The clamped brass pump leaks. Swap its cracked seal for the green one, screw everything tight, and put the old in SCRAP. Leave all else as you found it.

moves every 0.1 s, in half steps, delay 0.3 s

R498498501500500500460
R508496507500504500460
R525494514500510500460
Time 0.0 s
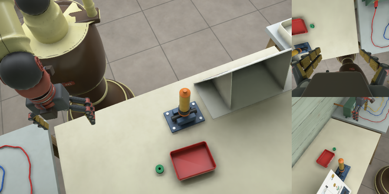C559 R422669327500600500401500484132e387554415

R548490522500516500500
R570488531500524500460
R585488537500530500460
R592490542499532498460
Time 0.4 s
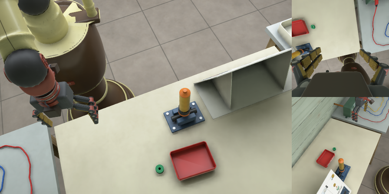C559 R426669329500600500401500489128e388554416

R594490542499532498460
R594492542501532498461
R594494542501532498500
R594496542501532498500
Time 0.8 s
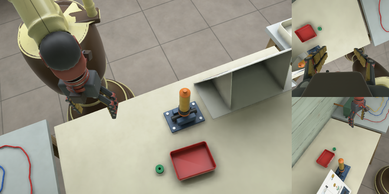C559 R446667337499600500401500512094e393554418

R594496542501532498500
R595498540501534498500
R595500540501534496500
R592502542501532496500
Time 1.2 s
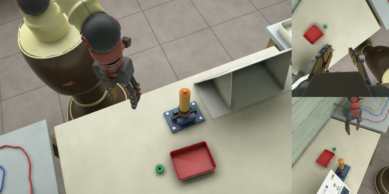C559 R467666346499600500407499536059e402555420

R592504542499532498500
R593508540499532498500
R587512538501528498500
R575516535501520498500
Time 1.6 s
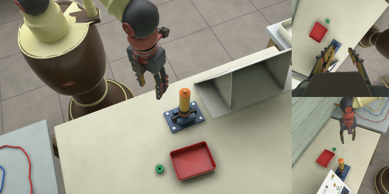C559 R488666355499600500419500559060e412559420

R559522528501510498500
R542526519
R524526511
R509522505
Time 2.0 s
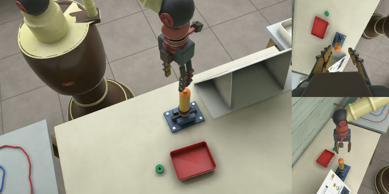C559 R507670363499600500431499573060e424565420

R499514504
R495506503
hold
R498498501
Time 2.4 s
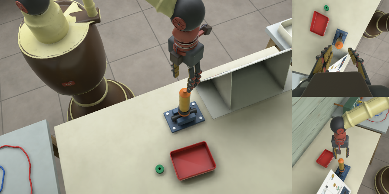C559 R512675365499600500432499573060e429569419

hold
hold
hold
R495496503
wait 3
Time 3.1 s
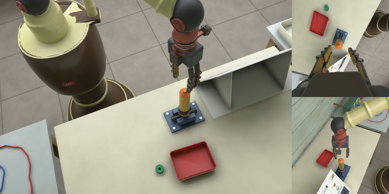C559 R512676365500600500431500573060e429569419

R500512500
R501526498
R503548497
R503562497
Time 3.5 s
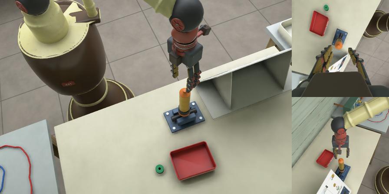C559 R511676365500600500431500573060e429569419

R501574498
R498574499
R498564501
R498550501
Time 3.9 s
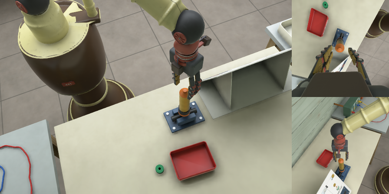C559 R512688364499600500431499573060e432573417

R498534501
R497522503
hold
R498500501
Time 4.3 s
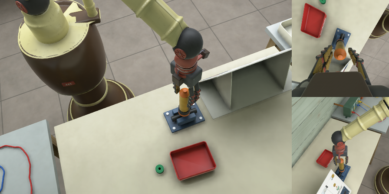C559 R512701364499600500432499573060e436578414

R498498501
R498498501500500500470
hold
hold
hold
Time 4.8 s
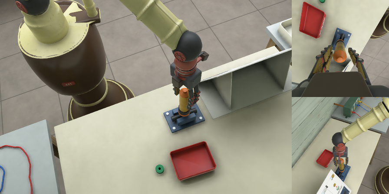C559 R512703364500600500432500573060e437580413

hold
hold
hold
hold
